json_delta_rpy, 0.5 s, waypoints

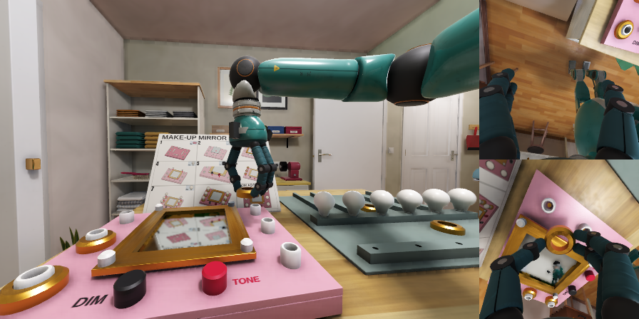R 501 -162 107, -1 -1 -100, -90 -44 1, 40, tips 0 -29 145, 12 29 146, -12 28 146. L 320 301 218, 0 0 -100, 0 -100 0, 126, tips 0 75 145, 12 -74 147, -12 -74 147. Base. Head -20 2. Camera 186 -31 176, 94 -34 -3, -34 -94 0

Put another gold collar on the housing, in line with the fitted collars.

{"right": {"position": {"x": 66.1, "y": 180.0, "z": -7.3}, "rotation": {"roll": 0.3, "pitch": -0.2, "yaw": -1.3}, "grip": 0.20, "thumb": {"thumb_x": 0.0, "thumb_y": 10.2, "thumb_z": -2.5}, "index": {"index_x": 0.0, "index_y": -7.8, "index_z": -1.7}, "middle": {"middle_x": 0.0, "middle_y": -8.5, "middle_z": -1.8}}, "left": {"position": {"x": -0.1, "y": 0.0, "z": 0.1}, "rotation": {"roll": -0.1, "pitch": 0.0, "yaw": 0.0}}, "base": {"forward": -0.1, "left": -0.1, "turn_left": 0.0}}
